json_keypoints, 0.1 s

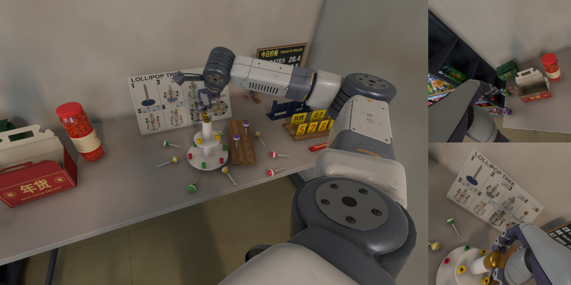R 526 -492 238, 1 0 -100, 83 -56 0, 24, tips 8 25 124, 25 62 125, 8 65 125, -9 40 60, -21 40 54. L 624 81 547, 0 0 -100, -100 0 0, 96, tips 15 12 123, 21 -106 124, 4 -106 125, -13 -107 122, -28 -104 102. Base. Head -48 42. Camera 106 -62 630, 50 -56 -66, -75 -66 0
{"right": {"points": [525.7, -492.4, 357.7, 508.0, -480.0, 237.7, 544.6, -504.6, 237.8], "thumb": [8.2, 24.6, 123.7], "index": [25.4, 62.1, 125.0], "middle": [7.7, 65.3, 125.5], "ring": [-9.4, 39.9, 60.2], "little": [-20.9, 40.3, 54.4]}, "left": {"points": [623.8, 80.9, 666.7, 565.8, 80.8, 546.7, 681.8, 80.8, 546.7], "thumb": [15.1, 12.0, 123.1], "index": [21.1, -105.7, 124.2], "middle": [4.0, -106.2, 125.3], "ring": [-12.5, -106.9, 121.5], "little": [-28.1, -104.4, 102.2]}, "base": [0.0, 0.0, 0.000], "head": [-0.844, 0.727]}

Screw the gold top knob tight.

{"right": {"points": [524.8, -494.4, 357.7, 514.8, -484.8, 237.7, 536.1, -503.9, 237.8], "thumb": [21.2, 66.3, 105.9], "index": [20.6, 43.1, 117.0], "middle": [5.4, 41.9, 114.3], "ring": [-9.5, 39.9, 58.1], "little": [-20.8, 39.8, 53.2]}, "left": {"points": [623.2, 80.2, 667.0, 565.2, 80.2, 547.0, 681.2, 80.2, 547.0]}, "base": [-0.1, 0.0, 0.000], "head": [-0.841, 0.727]}
